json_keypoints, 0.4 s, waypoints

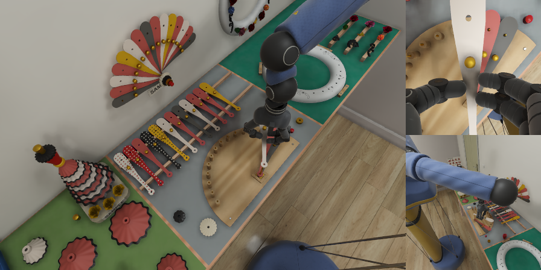R 533 -241 873, 0 -1 -100, -86 -52 0, 13, tips 0 -21 159, 15 15 160, -15 14 160. Base. Camera 377 166 1590, 40 -32 -86, -72 -69 -8
{"arm": {"points": [533.5, -239.9, 993.3, 547.7, -232.1, 873.2, 519.2, -249.3, 873.4], "thumb": [0.0, -21.3, 159.1], "index": [15.2, 15.1, 159.6], "middle": [-15.2, 13.9, 159.6]}, "base": [0.0, 0.0, 0.000]}

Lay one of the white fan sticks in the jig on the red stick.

{"arm": {"points": [533.4, -239.3, 984.5, 541.7, -235.0, 864.5, 524.6, -245.4, 864.6], "thumb": [0.0, -18.9, 158.2], "index": [15.2, 12.6, 158.4], "middle": [-15.2, 12.8, 159.0]}}
